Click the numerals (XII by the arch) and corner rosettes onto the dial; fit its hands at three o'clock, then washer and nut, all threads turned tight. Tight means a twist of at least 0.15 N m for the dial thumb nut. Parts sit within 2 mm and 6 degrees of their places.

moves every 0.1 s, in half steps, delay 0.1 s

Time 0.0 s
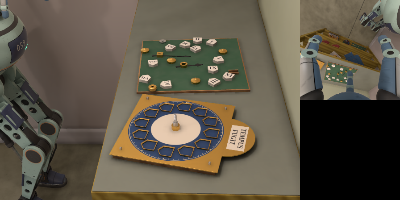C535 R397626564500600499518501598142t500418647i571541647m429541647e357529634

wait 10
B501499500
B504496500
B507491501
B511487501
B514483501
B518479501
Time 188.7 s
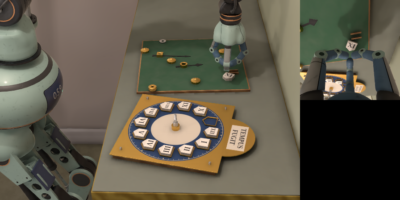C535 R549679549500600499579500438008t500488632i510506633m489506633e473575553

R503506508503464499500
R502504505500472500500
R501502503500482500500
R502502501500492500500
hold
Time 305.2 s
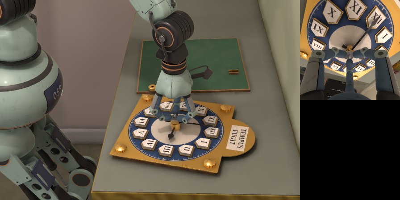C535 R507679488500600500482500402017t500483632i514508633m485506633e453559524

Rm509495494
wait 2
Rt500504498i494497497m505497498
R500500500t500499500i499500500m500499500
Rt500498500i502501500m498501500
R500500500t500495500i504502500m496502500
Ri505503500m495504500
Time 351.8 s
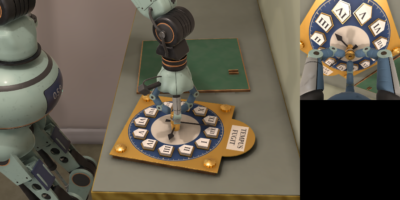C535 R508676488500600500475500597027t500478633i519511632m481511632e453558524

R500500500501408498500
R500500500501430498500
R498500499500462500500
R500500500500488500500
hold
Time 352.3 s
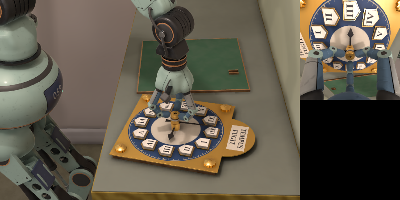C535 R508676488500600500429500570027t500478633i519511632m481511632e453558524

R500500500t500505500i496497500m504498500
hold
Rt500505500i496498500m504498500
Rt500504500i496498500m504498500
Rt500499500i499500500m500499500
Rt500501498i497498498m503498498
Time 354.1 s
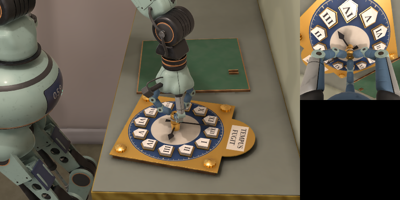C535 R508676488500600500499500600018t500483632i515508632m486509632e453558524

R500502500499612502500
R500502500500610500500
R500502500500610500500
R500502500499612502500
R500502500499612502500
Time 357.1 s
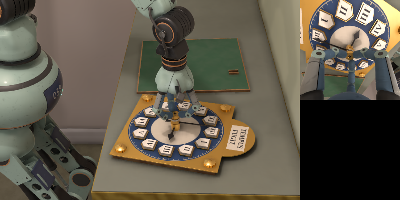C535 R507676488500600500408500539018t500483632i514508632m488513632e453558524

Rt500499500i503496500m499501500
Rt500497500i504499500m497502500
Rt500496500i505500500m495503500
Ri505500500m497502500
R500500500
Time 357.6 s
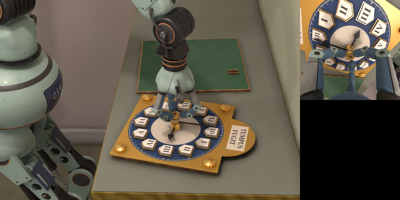C535 R508677488500600500408500540026t500479632i519507632m484515632e453558524

Ri501502500m498498500
R500500500500498500500i499503501m498497501
R500500500501482498500i499503501
R500500500501460498500i499502500m499498500
R500500500500430500500
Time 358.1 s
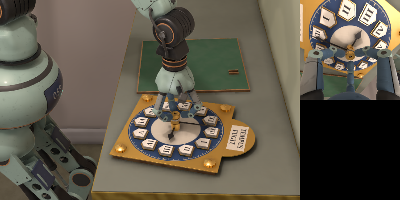C535 R508677488500600500405500530028t500478632i520510633m482512633e453558524

R500500500500406500500i500501500m499499500
R500500500500394500500i500501500
R498500499501388498500
R500500500503390499500
R500500500502390501500
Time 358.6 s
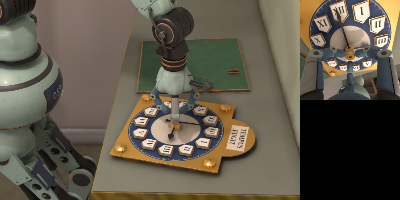C535 R507677488500600500424500435028t500478632i519511632m481511633e453558524

R500500500500388500500
R500500500501388498500
R500500500501388498500
R501500498501390498500
R500500500500388500500
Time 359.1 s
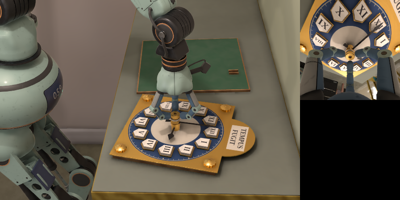C535 R508677488500600500518500402028t500478632i519511632m481511633e453558524

R500500500500396500500
R500500500502418501500
R500500500502446501500
R500502500500472500500
hold
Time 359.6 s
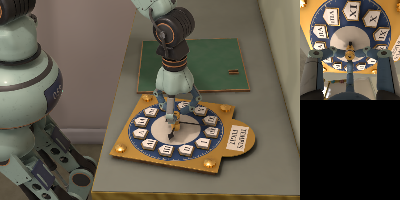C535 R508677488500600500574500433028t500478632i519511632m481511633e453558524

R500500500
Rt500505500i496498500m504497500
hold
Ri496498500m504497500
Rt500498500i496497500m505498500
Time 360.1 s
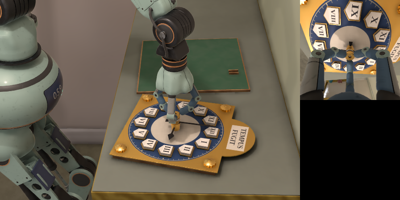C535 R508677488500600500574500433020t500482633i515509633m485509633e453558524

Rt500499500i499500500m501500500
Rt500502499i497498498m503498498
Rt500504498i496498496m505497496
Ri496498497
Ri496498498
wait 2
R500502500500524500500
R500502500500552500500
R500502500500580500500i495499498
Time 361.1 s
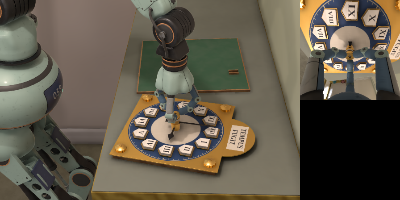C535 R508677488500600500561500420018t500482631i515507632m486510632e453558524

R500502500499600502500
R500502500499612502500
R499502502500612500500t500504499i494500498m503493497
R499502502500612500500t500504498i494500498m503490496
R499502502499610502500t500505498i493500497m504490496
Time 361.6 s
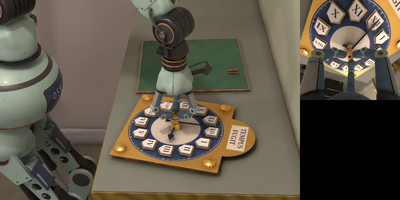C535 R508676488500600500468500405018t500482632i515507632m487512632e453558524

R499504502499594502500i492500496m504489495
R499504502498566499500
R500504500500538500500i491500496
hold
hold
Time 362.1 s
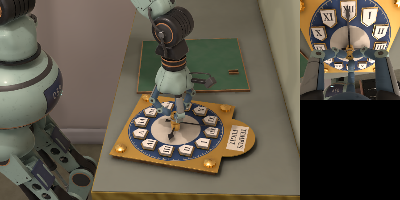C535 R507676488500600500425500434018t500482632i515507632m487512632e452558524

R502504501500506500500t500506496i490500495m505487494
R502504501500514500500t500509495i487498493m507485492
R501504503497524501500t500509494i486498492m508484491
R501504503497534501500t500510494
R502504501500540500500i485498492m508483491
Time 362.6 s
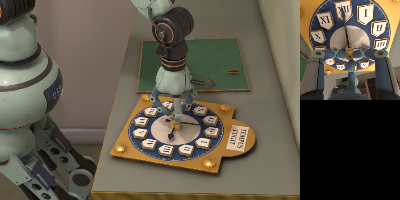C535 R507676488500600500415500447018t500482632i515507632m488512632e453558524

R502504501500540500500
R502504501500540500500m507481491
R502504501500542500500
R502504501500542500500t500510493i486499492m506480490
R504504501500542500500
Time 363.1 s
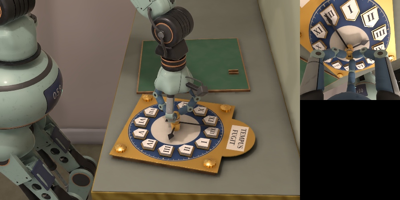C535 R507676488500600500402500481017t500482632i514507632m487510633e452558524

R502504501500542500500
R502504501499542502500
R502504501499542502500
R502504501500542500500
R503504499500540500500
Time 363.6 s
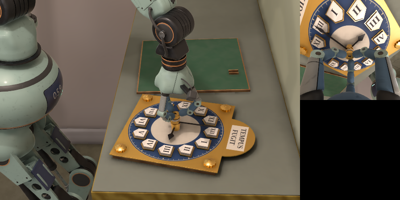C535 R507676488500600500401500513018t500482632i515507632m487511633e453558524

R503504499500538500500i484500492
R503504499500530500500
R503504499500520500500
R504504500498512499500
hold
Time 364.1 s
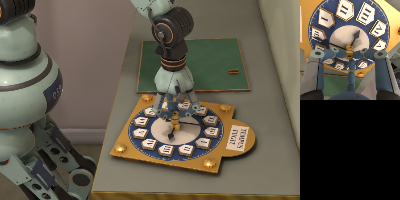C535 R507676488500600500408500538018t500482632i513509632m488512632e452558524

hold
Rt500508495i491498495m507487493
R504502500t500503498i496499498m502495498
Rt500499500i501500500m499500500
Rt500496500i503502500m497501500
Rt500495500i504502500m496502500
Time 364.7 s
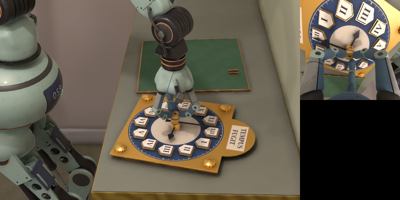C535 R507676488500600500408500539019t500481632i513509632m488513632e453558524

Rt500497500
hold
Ri502501500m497499500
Ri502500500m497498500
Rm497497500
hold
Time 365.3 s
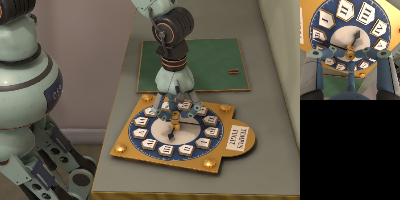C535 R508677488500600500408500539027t500477632i518511632m483513632e453558524

hold
R495486502t500490502i511506503m489505503
R489472506t500487506i514508507m485508507
R478460513t500487507
R468454520
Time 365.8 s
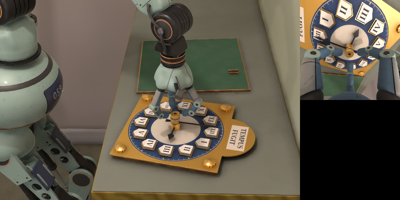C535 R506673489500600500408500539051t500467636i529517637m471517637e449554527

R462448524m498501501
R458444524t500498501
R463446522t500499500
R474450516
R488458508t500500499
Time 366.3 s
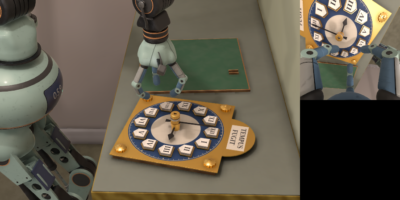C535 R496658495501600499408501539060t500462640i532519639m467519639e437543534

R494468504
R497482501
hold
hold
hold
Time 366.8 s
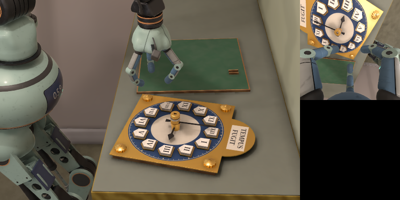C535 R494653496500600500408500539060t500462639i532519639m467519639e435541535

hold
hold
hold
hold
hold
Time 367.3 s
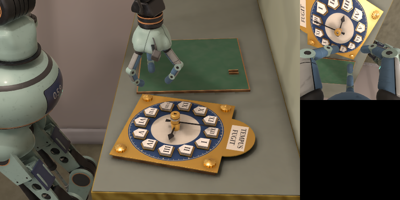C535 R495653496500600500408500539060t500462639i532519639m467519639e435542535

hold
hold
hold
hold
hold
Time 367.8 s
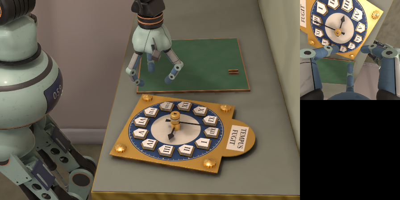C535 R495653496500600500408500539060t500462639i532519639m467519639e435542535

done
